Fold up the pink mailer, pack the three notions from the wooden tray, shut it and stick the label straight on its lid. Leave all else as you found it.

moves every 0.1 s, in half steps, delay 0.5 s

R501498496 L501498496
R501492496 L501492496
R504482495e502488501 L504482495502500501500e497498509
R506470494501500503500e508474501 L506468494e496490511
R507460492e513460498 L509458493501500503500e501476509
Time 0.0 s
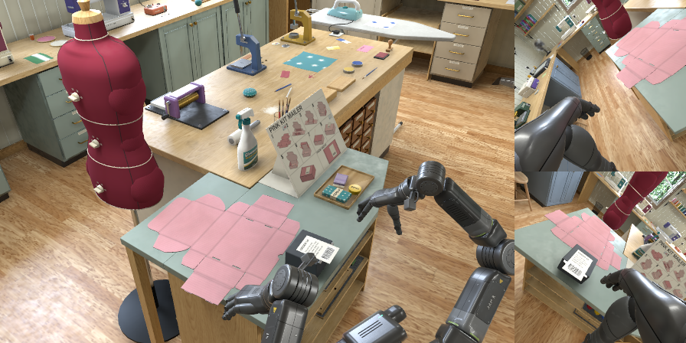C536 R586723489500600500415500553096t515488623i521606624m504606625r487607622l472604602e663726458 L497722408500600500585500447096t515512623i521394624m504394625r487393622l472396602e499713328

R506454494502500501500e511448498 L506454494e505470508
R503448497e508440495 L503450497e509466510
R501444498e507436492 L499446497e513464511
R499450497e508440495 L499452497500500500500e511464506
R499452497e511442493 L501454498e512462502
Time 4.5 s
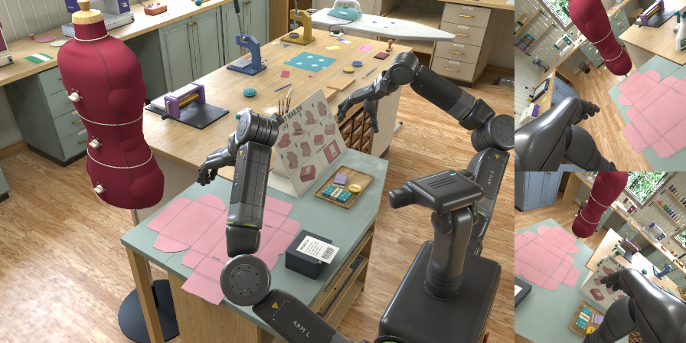C536 R573670548500600499419500558096t515488623i521606624m504606625r487607622l472604602e657657505 L479668472500600500581499442096t515512623i521394624m504394625r487393622l472396602e492670397

L503496491
hold
hold
hold
hold
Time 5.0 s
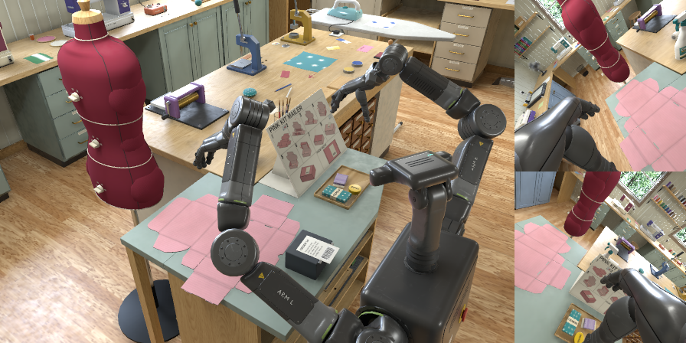C536 R572669559500600500419500559096t515488623i521606624m504606625r487607622l472604602e654657515 L477668484500600500581500441096t515512623i521394624m504394625r487393622l472396602e488670408

hold
hold
hold
hold
Rt507504501i500503499m500501500
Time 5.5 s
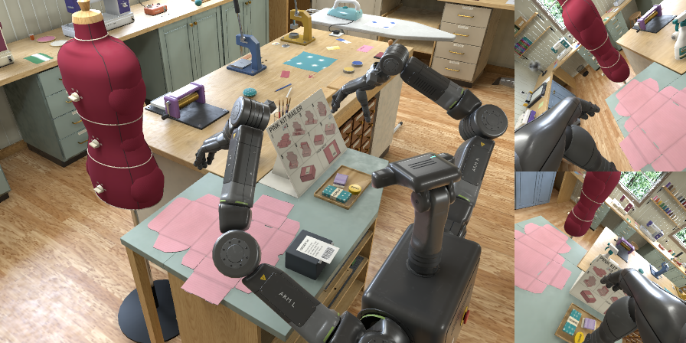C536 R572669559500600500419500559096t515488623i521606624m504606625r487607622l472604602e654657515 L477668484500600500581500441096t515512623i521394624m504394625r487393622l472396602e488670409

Rt537527501i501509496m500509499r500504499
Rt558557487i503525486m500522495r499513495l497504497
Rt550581467i505530479m500538483r496528485l494509493
Rt509587453i505527478m500535479r496531480l490516486
Rt485561464i503516485l491516485
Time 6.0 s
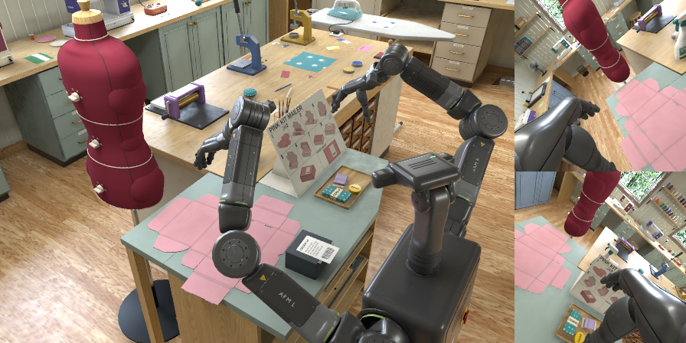C536 R572669559500600500419500559096t517489623i521606624m504606625r487607622l472604602e654657515 L477668483500600500581500441096t515512623i521394624m504394625r487393622l472396602e488670409

Rt480531482i501505495r498509492l494508492
Rt489509496i499500500m501500500r499502498
Rt495494506i493474520m500478515r500489509l499499501
Rt492479512i490441528m500424517r502449521l502476513
Rt483465511i493421520m501400482r506409499l511437506
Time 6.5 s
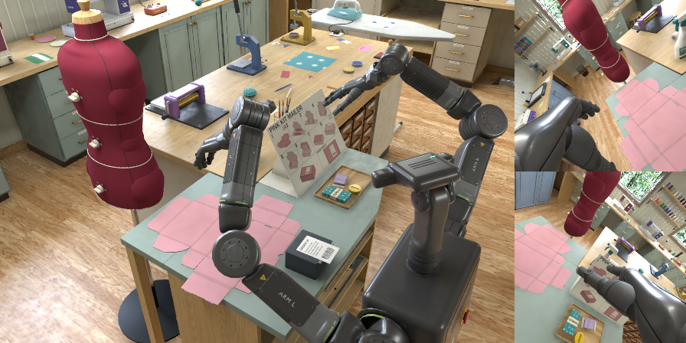C536 R572669559500600500419500559037t570592581i526639603m504650605r483641602l463617592e654657515 L477668483500600500581500441096t515512623i521394624m504394625r487393622l472396602e488670409

Rt471456500i497439506m502423454r507415459l515425477
Rt473464493i500469497m502468456r504453446l511450456
Rt481477495
Rt492491498m500499495l503499485
Rt496496498i501495499m500500498l501500496
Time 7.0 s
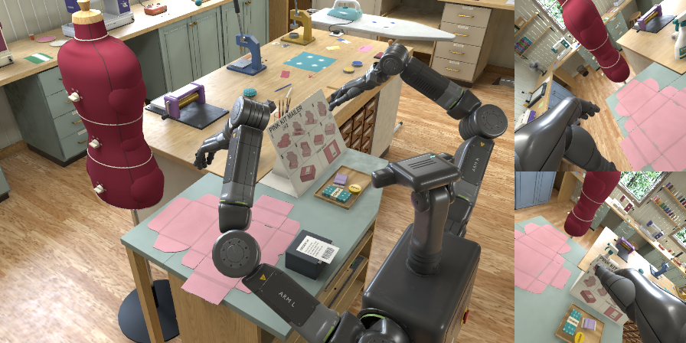C536 R572669559500600500419500559000t550582588i517584629m504575619r486588620l466589605e654657515 L477668483500600500581500441096t515512623i521394624m504394625r487393622l472396602e488670409

Lt507496501i500497499m500499500
Rt498498498i500497499 Lt537473501i501491496m500491499r500496499
Ri500498499 Lt558443487i503475486m500478495r498487495l497496497
Lt550419467i505470479m500461483r496472485l494491493
Lt509413453i505473478m500465479r496470480l490484486
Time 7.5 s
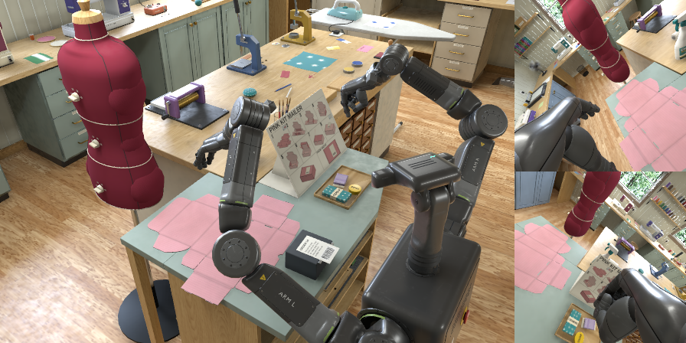C536 R572669559500600500419500559000t523546582i517553626m506543575r490541566l477538561e654657515 L477668483500600500581500441096t515512623i521394624m504394625r487393622l472396602e488670409

Ri500502501 Lt485439464i503484485r497479484l491484485
Lt479469482i501495495m501492492l494492492
Lt488491496i499501501m500499499
Lt495506506i493526520m499521515r500511509l499501501
Lt493521512i490558527m499575519r502550521l502524513
